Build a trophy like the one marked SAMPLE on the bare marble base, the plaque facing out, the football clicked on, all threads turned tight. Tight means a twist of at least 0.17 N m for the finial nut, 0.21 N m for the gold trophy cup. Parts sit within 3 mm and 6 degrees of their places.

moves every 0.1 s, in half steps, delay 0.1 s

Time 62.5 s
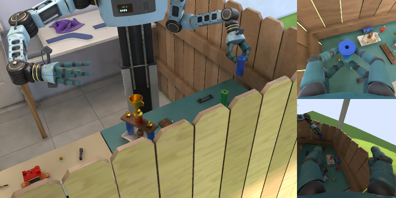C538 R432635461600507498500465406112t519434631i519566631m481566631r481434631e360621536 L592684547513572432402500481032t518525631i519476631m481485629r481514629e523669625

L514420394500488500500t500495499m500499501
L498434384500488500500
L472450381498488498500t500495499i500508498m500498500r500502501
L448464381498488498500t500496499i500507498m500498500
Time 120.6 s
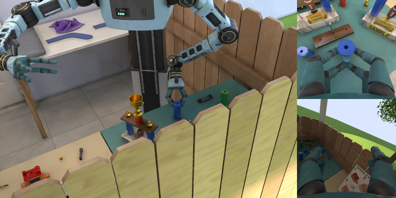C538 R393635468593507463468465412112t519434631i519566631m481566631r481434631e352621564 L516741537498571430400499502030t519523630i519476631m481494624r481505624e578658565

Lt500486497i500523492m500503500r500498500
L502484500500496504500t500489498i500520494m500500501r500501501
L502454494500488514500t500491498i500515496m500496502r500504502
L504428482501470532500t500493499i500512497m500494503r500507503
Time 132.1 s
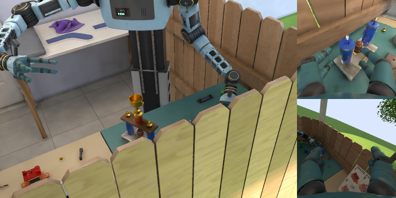C538 R394635468593507463468465412112t519434631i519566631m481566631r481434631e352621564 L568734494473549417405499531068t519542632i519458631m481459631r481542631e541669590

L448460589527516469500
L436458587541526455500
L425460569549534447500e485430578
L419468544553540445500e481460542
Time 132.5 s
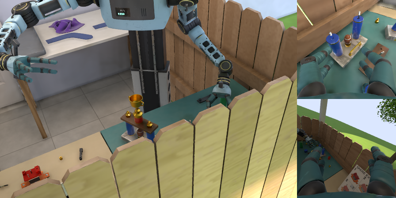C538 R394635469593507464468465412112t519434631i519566631m481566631r481434631e352621564 L561729507476563426408508538068t519543632i519458631m481458631r481542631e537660604

L414476518555544447500e480496504
L414486496559548451500t500499500e489532468
L414492480561548453500
L415506470563550459500
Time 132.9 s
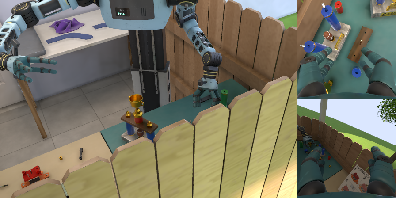C538 R393635468593507463468465412112t519434631i519566631m481566631r481434631e352621564 L546725513483588455424518563068t519542632i519458631m481458631r481542631e533657608

L415524466563550463500
L431544469553544471500
L458558479540530479500
L482556490524518490500
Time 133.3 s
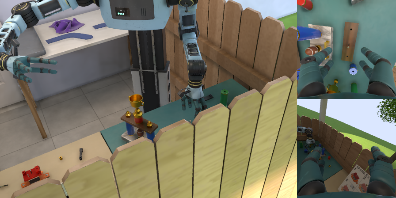C538 R393635468593507463468465412112t519434631i519566631m481566631r481434631e352621564 L532729509496599490448507585067t519542632i519458631m481458631r481542631e536669591

L496538498
hold
hold
hold
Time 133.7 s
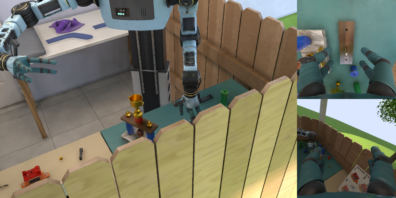C538 R393635468593507463468465412112t519434631i519566631m481566631r481434631e352621564 L530736507500600500455500589067t519542632i519458631m481458631r481542631e536672583

hold
hold
hold
L502518500
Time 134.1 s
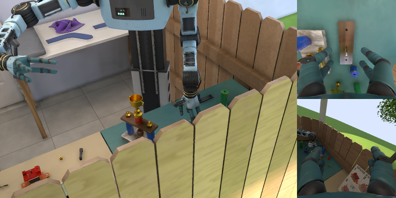C538 R393635468593507463468465412112t519434631i519566631m481566631r481434631e352621564 L530736507500600500455500589067t519542632i519458631m481458631r481542631e536672583

L502536500498500500500
L502556500
L502566500
L502572500
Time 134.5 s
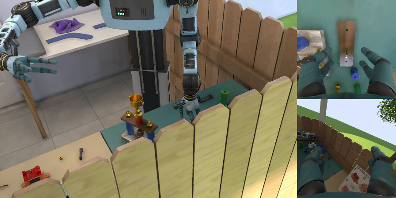C538 R393635468593507463468465412112t519434631i519566631m481566631r481434631e352621564 L530740507500600500455500589067t519542632i519458631m481458631r481542631e536673582

L502570500
L502562502
L502550502
L502532502
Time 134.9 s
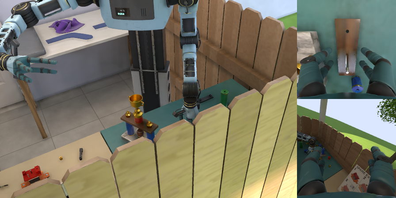C538 R393635468593507463468465412112t519434631i519566631m481566631r481434631e352621564 L530751507500600500455500589067t519542632i519458631m481458631r481542631e536674579

hold
hold
hold
hold
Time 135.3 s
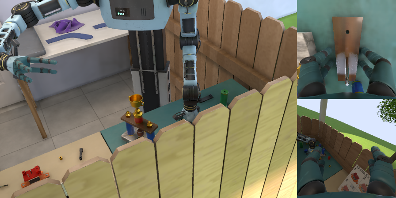C538 R393635468593507463468465412112t519434631i519566631m481566631r481434631e352621564 L530755507500600500455500589067t519542632i519458631m481458631r481542631e536674579

Lt500490500i500510500m500505500r500495500
hold
Lt500496500i500505500m500505500r500495500
Lt500502499m500505500r500495500
Lm500505500r500495500
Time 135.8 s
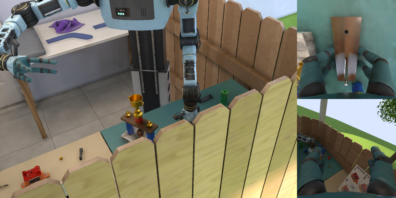C538 R393635468593507463468465412112t519434631i519566631m481566631r481434631e352621564 L530755507500600500455500589054t519535632i519465631m481462631r481538631e536674579

Lt500496499i500506499m500505499r500495499
Lt500486498i500519496m500517497r500483497
Lt500479495i500531491m500529492r500471492
Lt500478494i500533489m500532490r500468490
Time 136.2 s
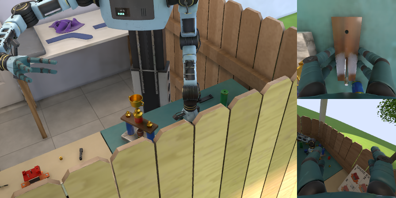C538 R393635468593507463468465412112t519434631i519566631m481566631r481434631e352621564 L530755507500600500455500589051t519534631i519466631m481466631r481534631e536674579

Lt500481496i500530491m500529492r500471492
Lt499484497i500527493m500525494r500476494
Lt499486497i500524494m500522495r500479495
L502486500t500487498i500522495m500520496r500481496
L502458500t500488498i500520495m500519496r500482496
L510428498i500520496m500518496
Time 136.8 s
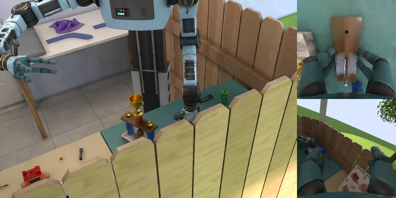C538 R393635468593507463468465412112t519434631i519566631m481566631r481434631e352621564 L530755507500600500455500589050t518533630i519466631m481466631r481533631e536674579

L520404496m500519496r500483497
L532390491t500488498
L542386487
L546386485
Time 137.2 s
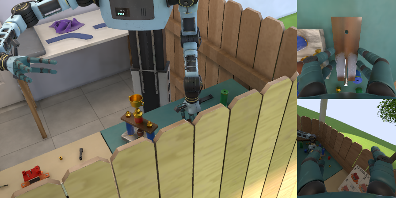C538 R393635468593507464468465412112t519434631i519566631m481566631r481434631e352621564 L532741506500600499455501589050t519533630i519466631m481466631r481533631e537673582

L548390485
L544400485
L538416487
L528440491
